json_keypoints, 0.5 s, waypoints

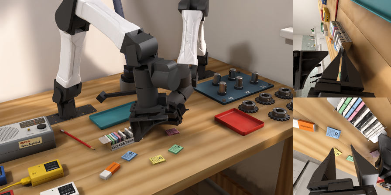R 393 -211 861, 11 5 -99, -78 62 -5, 44. L 312 -147 832, 26 -88 -40, -9 39 -92, 6. Camera 1063 -596 1347, -76 48 -44, 54 84 -3
{"right": {"points": [379.8, -217.6, 979.8, 418.0, -231.1, 862.4, 368.4, -191.3, 859.0]}, "left": {"points": [280.3, -41.3, 879.1, 310.8, -141.7, 819.5, 313.2, -151.9, 843.5]}}

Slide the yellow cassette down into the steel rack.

{"right": {"points": [449.5, -194.5, 967.5, 482.2, -197.9, 847.8, 419.6, -186.9, 847.3]}, "left": {"points": [280.4, -41.1, 879.2, 311.0, -142.2, 821.2, 313.1, -151.0, 842.0]}}
